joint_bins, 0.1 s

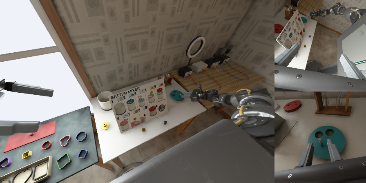R joints 31 70 -88 51 26 43 -99, 477 -647 66, 73 42 -54, 50 -86 0, 35. L joints 85 49 -32 138 -65 37 -55, 329 120 549, -11 -82 -56, -98 -2 21, 110. Torso joints 824. Base. Camera 121 -32 739, 62 -27 -74, -41 -91 0

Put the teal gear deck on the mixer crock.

130 119 119 114 139 130 137 82 127 128 128 129 129 127 128 255 130 128 128 128
